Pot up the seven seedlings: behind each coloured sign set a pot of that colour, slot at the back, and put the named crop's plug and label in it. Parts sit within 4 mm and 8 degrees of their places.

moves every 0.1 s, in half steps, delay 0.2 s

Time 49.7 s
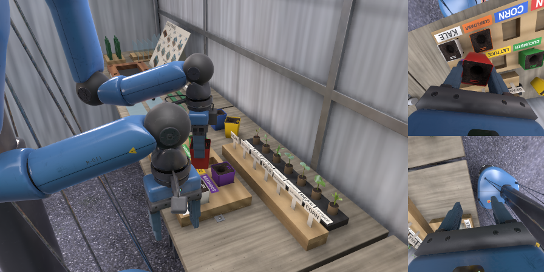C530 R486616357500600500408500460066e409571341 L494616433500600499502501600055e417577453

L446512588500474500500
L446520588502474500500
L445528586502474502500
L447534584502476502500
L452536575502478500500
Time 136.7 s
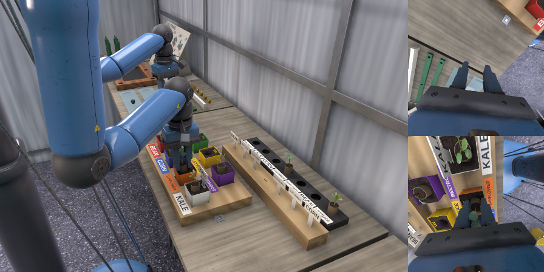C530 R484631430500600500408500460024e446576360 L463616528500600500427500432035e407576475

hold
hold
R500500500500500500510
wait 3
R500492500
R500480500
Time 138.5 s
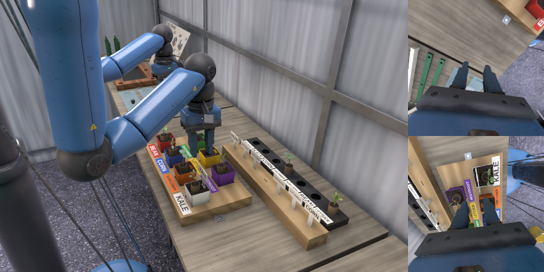C530 R503614419500600501408500460034e447577368 L463616528500600500427500432035e407576475

R595516440
R595516440
R595516440
R595516442
R595516442
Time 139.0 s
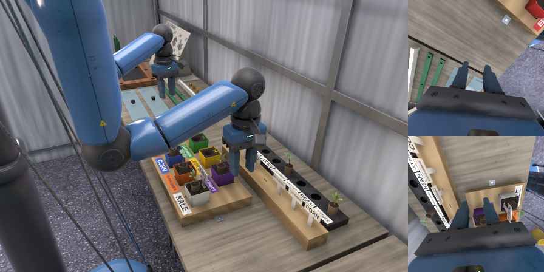C530 R529618403499600501408500460034e458577375 L463616528500600500427500432035e407576475

R595516442
R591516445
R586516448
R569512458
R546506471
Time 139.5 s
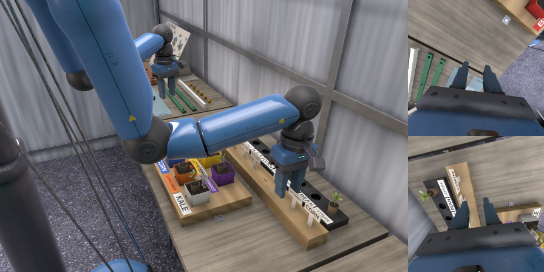C530 R555622388500600500408500460034e478574376 L464616528500600500427500432035e407576475

R524504485
hold
R500500500
hold
hold
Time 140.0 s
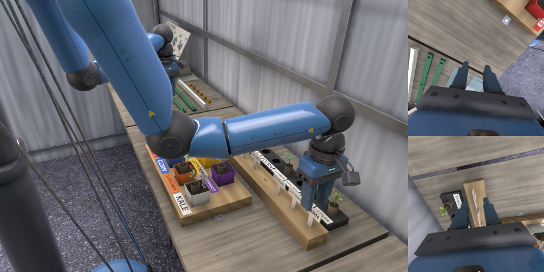C530 R564624383500600500408500460034e484572376 L464616528500600500427500432035e407576475

R502512500500500500478
R504526501
R502530502
R500528500
R498518500
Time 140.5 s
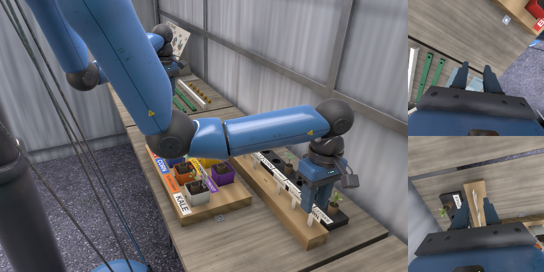C530 R564628383500600500408500460025e484572376 L464616528500600500427500432035e407576475

hold
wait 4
R500498500500500500497
hold
hold
R500500500500500500497
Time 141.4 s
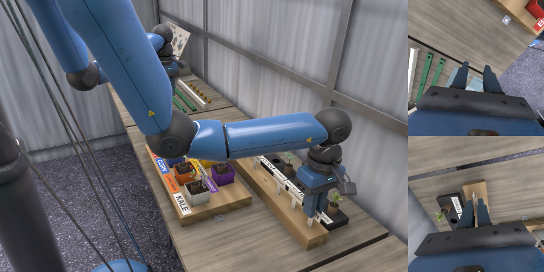C530 R564631383500600500408500460012e484572376 L463616528500600500427500432035e407576475

hold
R500500500500500500497
hold
R500500498500500500497
hold
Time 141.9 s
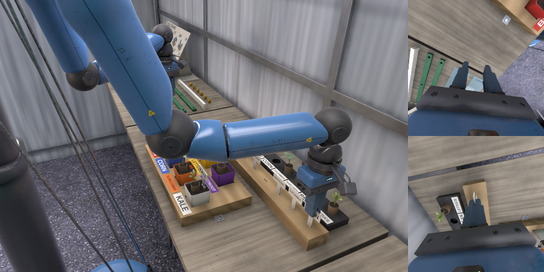C530 R564631383500600500408500460002e484572376 L463616528500600500427500432035e407576475

R500500500
R500488500
R500466500
R500462500
hold
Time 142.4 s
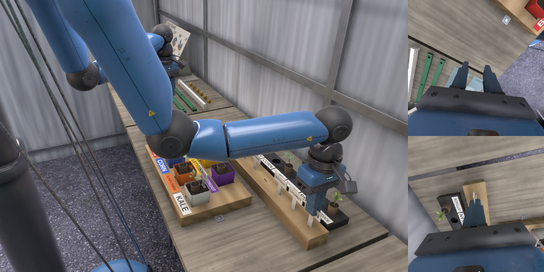C530 R564627383500600500408500460001e484572376 L464616528500600500427500432035e407576475

hold
R500500500
hold
hold
R498486500
R494472503
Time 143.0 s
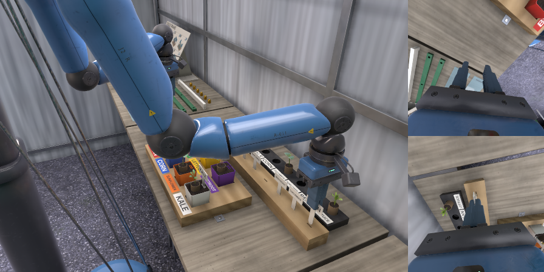C530 R564625383500600500408500460001e485572376 L464616528500600500427500432035e407576475

R477458511
R456450520
R434460533
R415480544
R406492552500500502500
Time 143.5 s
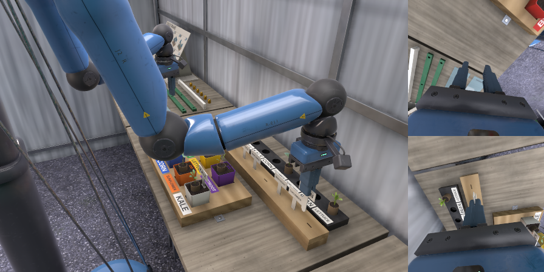C530 R555615387501600500408501460001e478574377 L464616528500600500427500432035e407576475

R407498555
R412500561
R414502565
R416502566
R419502568
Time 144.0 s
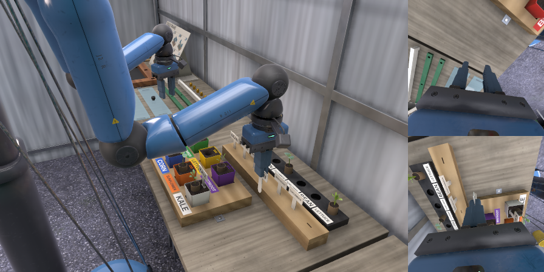C530 R530614403500600500408500460001e458577375 L463616528500600500427500432035e407576475

R419500572
R419500572
R421502574
R424502575
R426500579
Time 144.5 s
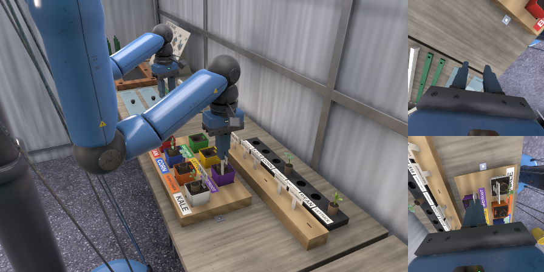C530 R508614422500600499408500460001e450577371 L463616528500600500427500432035e407576475

R427500581
R431500584
R437500586
R443502583
R452506575
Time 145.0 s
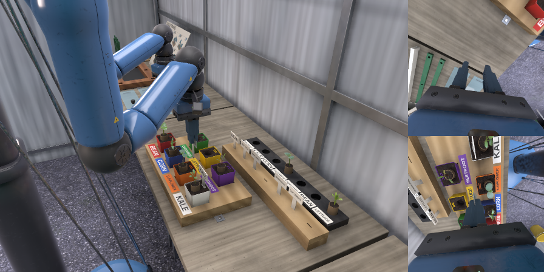C530 R488614443500600499408500460001e454577375 L463616528500600500427500432035e407576475

R467512553
R482514529
R493510511
hold
hold
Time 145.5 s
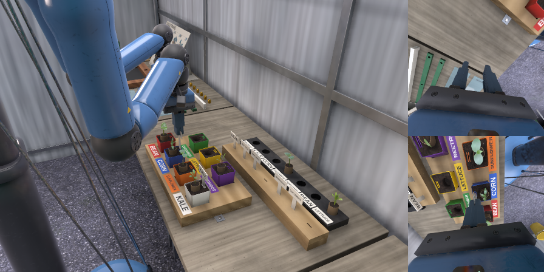C530 R480616455500600500408500460001e456577381 L463616528500600500427500432035e407576475

hold
hold
hold
R500500500500498500500
R500502500
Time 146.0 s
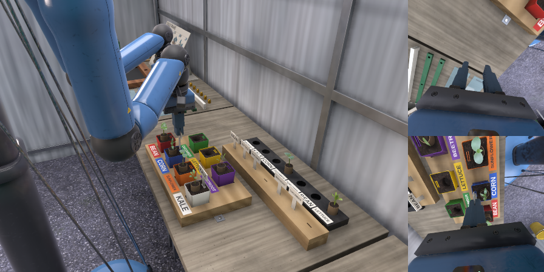C530 R480616455500600500408500460001e456577381 L463616528500600500427500432035e407576475

R500506500
R500508500
R500510500
R500510500
R500510500
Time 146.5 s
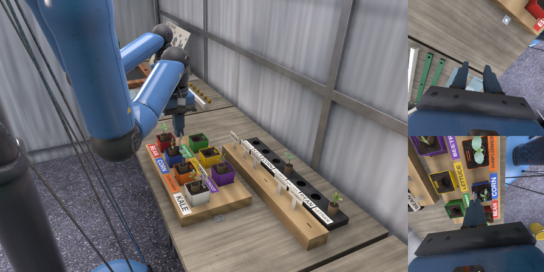C530 R480618455500600500409500460001e456577381 L463616528500600500427500432035e407576475

R500510500
R500510500
R500510500
R500510500
R500508500
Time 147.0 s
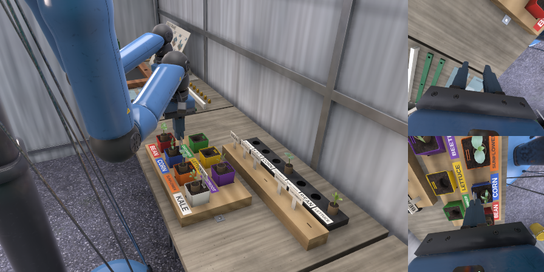C530 R480621455500600500409500460001e456577380 L463616528500600500427500432035e407576475

R500504500
hold
hold
R500500500500500500510
R500500500500500500508
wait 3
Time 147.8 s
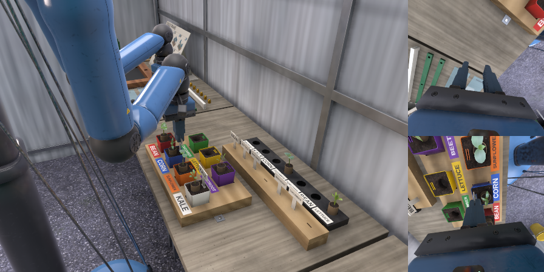C530 R480622455500600500409500460001e456577380 L463616528500600500427500432035e407576475

hold
R500492498
R500480498
R504472501
R515470506
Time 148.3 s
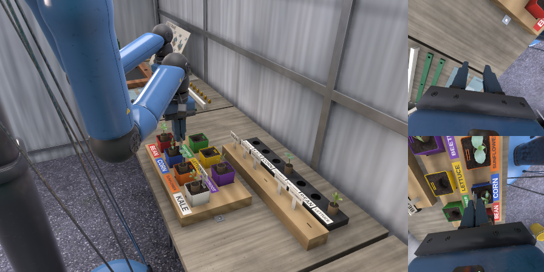C530 R480621455500600500409500460007e456577380 L463616528500600500427500432035e407576475

R534480511
R561496520
R583510529
R594518533
R597520533
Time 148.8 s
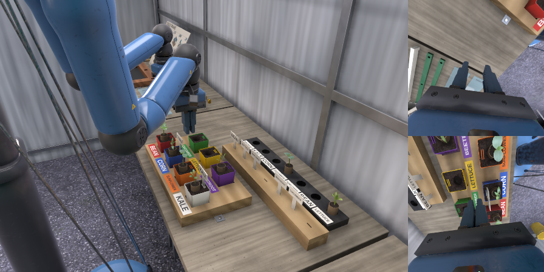C530 R493617459499600500409499460007e460576389 L463616528500600500427500432035e407576475

R599518533
R595516531
R589516528
R570514523
R547508516
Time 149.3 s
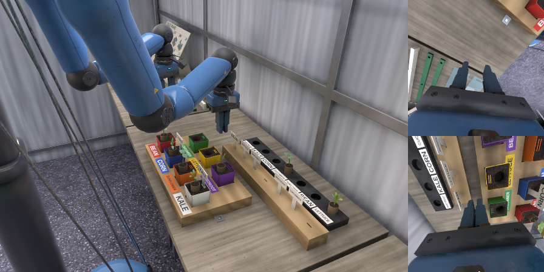C530 R519623469499600500409499460007e474570403 L463616528500600500427500432035e407576475

R523504509
R508500503
hold
hold
hold
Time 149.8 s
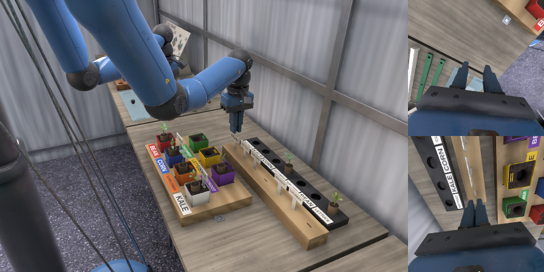C530 R526624471499600500409500460007e478567407 L463616528500600500427500432035e407576475

R500514500500502498506
R500526500
R500532500500500500500
R500528500
R500516500
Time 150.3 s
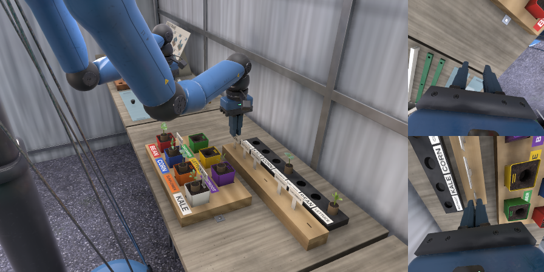C530 R526629471500600500408500460007e478567407 L463616528500600500427500432035e407576475

hold
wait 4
R500500500500500500496
hold
hold
R498498500500500500497
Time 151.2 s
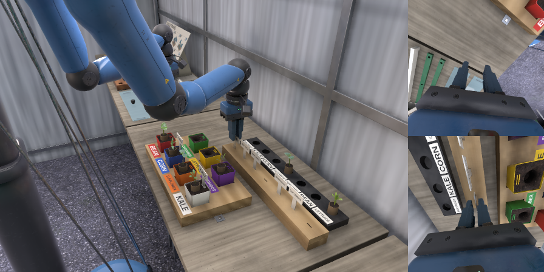C530 R526631471500600500408500460012e478567407 L463616528500600500427500432035e407576475

hold
R500500498500500500497
hold
hold
R500488500
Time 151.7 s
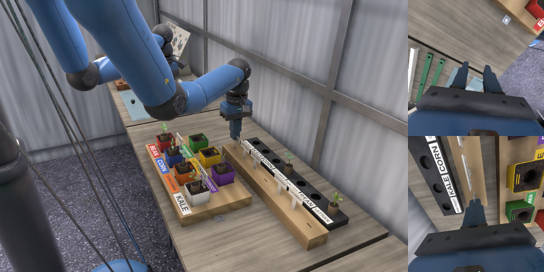C530 R526631471500600500408500460001e478567407 L463616528500600500427500432035e407576475

R500466500
R500462500
R498480500
hold
R500500500
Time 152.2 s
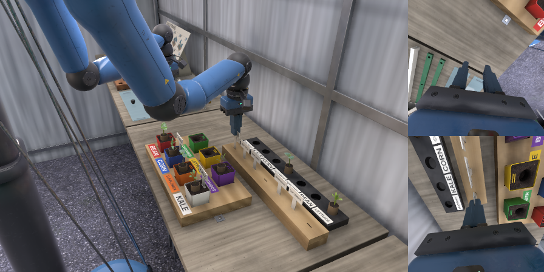C530 R526625471500600500408500460001e478567407 L463616528500600500427500432035e407576475

hold
hold
R498486500
R492472501
R468458504
R442452506
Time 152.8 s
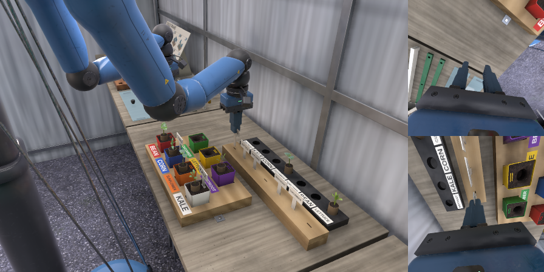C530 R525622471500600500408500460001e478567407 L464616528500600500427500432035e407576475

R419462509
R401478512
R393490513
R393498513
R395502513
